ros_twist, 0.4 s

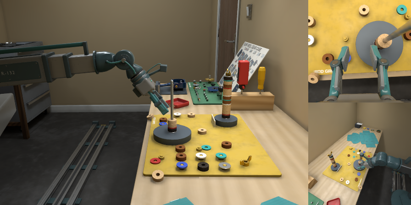R 735 -187 101, 56 -22 -80, -34 -94 2, 42. Base. Camera 448 -1092 424, 25 92 -30, 96 -27 -3

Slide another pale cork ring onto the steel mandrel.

twist: {linear: {x: 0.179, y: 0.143, z: -0.040}, angular: {x: 0.02, y: -0.01, z: 0.00}}
gripper: {position: 0.042}
cmd_vel: {linear: {x: 0.000, y: 0.000}, angular: {z: 0.000}}
